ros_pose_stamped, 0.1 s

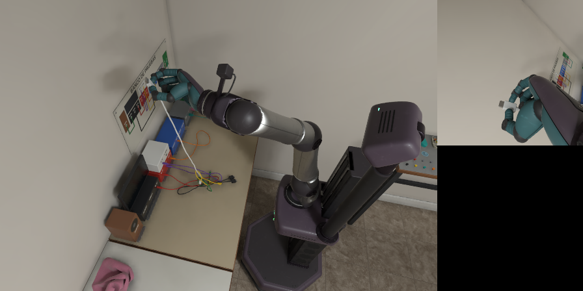R 556 208 832, 94 34 0, 34 -94 0, 5, tips 17 32 106, 18 60 108, 6 45 63, -10 43 56, -22 42 50. Base. Camera 281 649 1220, 15 -61 -78, -97 -23 0
pose: {position: {x: 0.5562, y: 0.2082, z: 0.8323}, orientation: {x: -0.696, y: -0.123, z: -0.696, w: 0.124}}
gripper: {position: 0.0050}
thumb: {thumb_x: 0.0169, thumb_y: 0.0324, thumb_z: 0.1064}
index: {index_x: 0.0184, index_y: 0.0600, index_z: 0.1084}
middle: {middle_x: 0.0063, middle_y: 0.0446, middle_z: 0.0629}
ring: {ring_x: -0.0105, ring_y: 0.0430, ring_z: 0.0559}
little: {little_x: -0.0220, little_y: 0.0421, little_z: 0.0504}
base: {forward: 0.0000, left: 0.0000, turn_left: 0.000}

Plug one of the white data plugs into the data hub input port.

pose: {position: {x: 0.5562, y: 0.2083, z: 0.8605}, orientation: {x: -0.696, y: -0.123, z: -0.696, w: 0.124}}
gripper: {position: 0.0000}
thumb: {thumb_x: 0.0171, thumb_y: 0.0392, thumb_z: 0.1034}
index: {index_x: 0.0197, index_y: 0.0510, index_z: 0.1036}
middle: {middle_x: 0.0063, middle_y: 0.0447, middle_z: 0.0628}
ring: {ring_x: -0.0107, ring_y: 0.0433, ring_z: 0.0558}
little: {little_x: -0.0215, little_y: 0.0417, little_z: 0.0512}
base: {forward: 0.0000, left: 0.0001, turn_left: 0.000}
